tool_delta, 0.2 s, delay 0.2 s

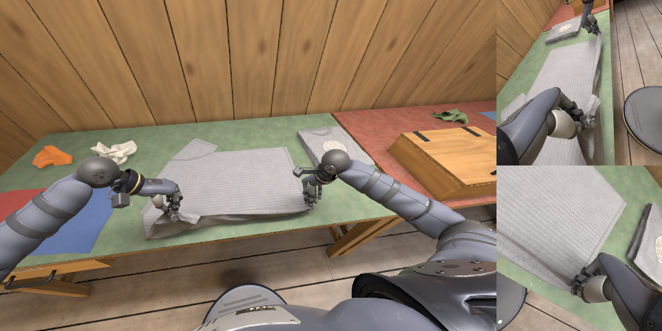R 232 562 319, 7 88 -47, -12 47 87, 0, tips 15 39 125, 22 52 126, 4 50 125, -12 47 122, -28 49 109. L -240 488 247, 3 97 -24, -77 -13 -63, 0, tips 14 -38 125, 20 -52 126, 4 -52 126, -12 -47 122, -28 -49 109. Base. Head -12 48. Camera 1428, 0 74 67, 100 0 0

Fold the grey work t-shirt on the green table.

R500511495507500500500t505538481i497478490m501492495r500500500l500500500 L462477489494510500500t505463481i499522490m501510495l500500500 B500500500
